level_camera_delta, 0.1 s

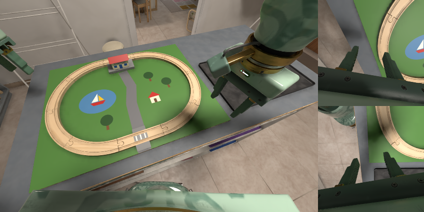R 165 251 166, 0 100 -1, -52 1 86, 56. L -442 262 303, -1 100 0, 98 1 -22, 56. Base. Camera 1216, 0 85 53, 100 0 0

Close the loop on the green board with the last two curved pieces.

done
